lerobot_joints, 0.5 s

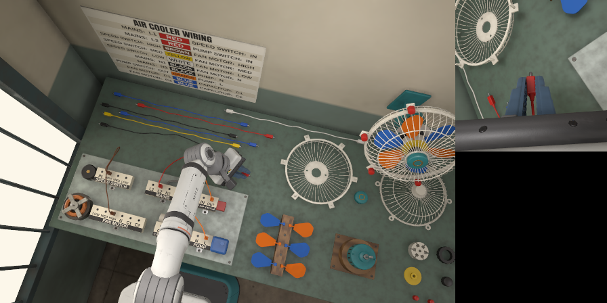R joints -2 20 96 -41 64 -35, 605 -113 127, 11 -59 -80, -80 42 -42, 11. Torso joints 353. Base. Camera 359 -116 1255, 26 6 -96, 24 -97 0
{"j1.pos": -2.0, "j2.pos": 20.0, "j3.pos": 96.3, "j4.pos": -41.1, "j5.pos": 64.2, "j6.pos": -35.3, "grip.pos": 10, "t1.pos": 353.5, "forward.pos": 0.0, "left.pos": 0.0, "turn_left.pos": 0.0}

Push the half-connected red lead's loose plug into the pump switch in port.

{"j1.pos": -1.4, "j2.pos": 8.2, "j3.pos": 105.8, "j4.pos": -30.9, "j5.pos": 54.0, "j6.pos": -25.7, "grip.pos": 0, "t1.pos": 353.5, "forward.pos": 0.0, "left.pos": 0.0, "turn_left.pos": 0.0}
